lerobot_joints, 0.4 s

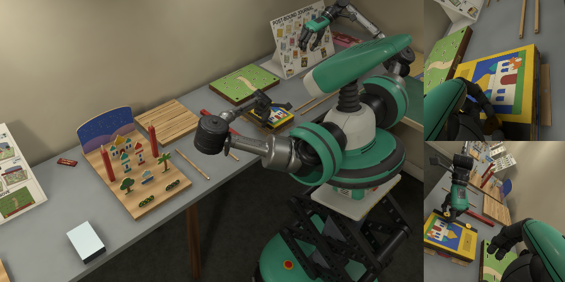R joints 120 77 -73 93 137 -87 -48, 482 -290 260, 5 25 -97, 23 94 25, 36, tips 15 22 125, 23 73 125, 6 72 125, -10 40 66, -21 39 59. L joints 126 47 -109 130 77 -46 33, 430 7 33, 0 1 -100, -55 84 0, 10, tips 19 -29 107, 18 -63 107, 7 -45 63, -10 -43 56, -22 -42 51. Torso joints 128. Base. Camera -288 914 992, 56 -47 -68, -65 -76 0
{"right_j1.pos": 119.6, "right_j2.pos": 76.5, "right_j3.pos": -73.1, "right_j4.pos": 92.6, "right_j5.pos": 137.1, "right_j6.pos": -87.3, "right_j7.pos": -47.9, "right_grip.pos": 37, "right_thumb_x.pos": 14.9, "right_thumb_y.pos": 21.7, "right_thumb_z.pos": 124.6, "right_index_x.pos": 23.5, "right_index_y.pos": 72.7, "right_index_z.pos": 125.2, "right_middle_x.pos": 6.3, "right_middle_y.pos": 72.4, "right_middle_z.pos": 125.3, "right_ring_x.pos": -9.8, "right_ring_y.pos": 40.2, "right_ring_z.pos": 66.2, "right_little_x.pos": -20.9, "right_little_y.pos": 38.9, "right_little_z.pos": 59.4, "left_j1.pos": 125.6, "left_j2.pos": 46.6, "left_j3.pos": -108.7, "left_j4.pos": 130.0, "left_j5.pos": 77.1, "left_j6.pos": -45.7, "left_j7.pos": 33.4, "left_grip.pos": 11, "left_thumb_x.pos": 18.8, "left_thumb_y.pos": -28.7, "left_thumb_z.pos": 106.8, "left_index_x.pos": 18.2, "left_index_y.pos": -62.6, "left_index_z.pos": 107.3, "left_middle_x.pos": 6.6, "left_middle_y.pos": -45.1, "left_middle_z.pos": 63.0, "left_ring_x.pos": -10.1, "left_ring_y.pos": -43.4, "left_ring_z.pos": 55.8, "left_little_x.pos": -21.7, "left_little_y.pos": -41.6, "left_little_z.pos": 51.1, "t1.pos": 127.6, "forward.pos": 0.0, "left.pos": 0.0, "turn_left.pos": 0.0}

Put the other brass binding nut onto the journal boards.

{"right_j1.pos": 119.6, "right_j2.pos": 76.4, "right_j3.pos": -73.2, "right_j4.pos": 92.4, "right_j5.pos": 137.0, "right_j6.pos": -87.3, "right_j7.pos": -48.0, "right_grip.pos": 38, "right_thumb_x.pos": 15.1, "right_thumb_y.pos": 21.5, "right_thumb_z.pos": 124.6, "right_index_x.pos": 24.0, "right_index_y.pos": 72.6, "right_index_z.pos": 125.2, "right_middle_x.pos": 6.3, "right_middle_y.pos": 72.6, "right_middle_z.pos": 125.6, "right_ring_x.pos": -9.9, "right_ring_y.pos": 40.7, "right_ring_z.pos": 66.3, "right_little_x.pos": -21.4, "right_little_y.pos": 38.9, "right_little_z.pos": 59.4, "left_j1.pos": 117.1, "left_j2.pos": 44.2, "left_j3.pos": -101.5, "left_j4.pos": 115.4, "left_j5.pos": 114.5, "left_j6.pos": -50.5, "left_j7.pos": -34.2, "left_grip.pos": 0, "left_thumb_x.pos": 17.3, "left_thumb_y.pos": -33.0, "left_thumb_z.pos": 104.7, "left_index_x.pos": 19.9, "left_index_y.pos": -52.8, "left_index_z.pos": 101.9, "left_middle_x.pos": 6.6, "left_middle_y.pos": -44.3, "left_middle_z.pos": 62.6, "left_ring_x.pos": -10.4, "left_ring_y.pos": -42.9, "left_ring_z.pos": 55.9, "left_little_x.pos": -21.1, "left_little_y.pos": -41.1, "left_little_z.pos": 51.5, "t1.pos": 127.7, "forward.pos": 0.0, "left.pos": 0.0, "turn_left.pos": 0.0}
